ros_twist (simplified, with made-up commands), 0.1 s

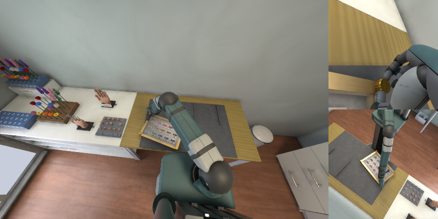R 570 373 40, 7 -7 -99, 73 68 0, 9, tips 15 29 106, 19 63 107, 7 43 70. Base. Camera 11 180 967, 56 6 -83, 11 -99 0

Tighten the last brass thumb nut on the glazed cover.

twist: {linear: {x: -0.003, y: 0.013, z: -0.007}, angular: {x: 0.46, y: 0.27, z: -0.78}}
gripper: {position: 0.000}
thumb: {thumb_x: 0.003, thumb_y: 0.023, thumb_z: -0.008}
index: {index_x: 0.007, index_y: -0.009, index_z: -0.009}
middle: {middle_x: 0.000, middle_y: 0.000, middle_z: 0.000}
cmd_vel: {linear: {x: 0.000, y: 0.000}, angular: {z: 0.00}}
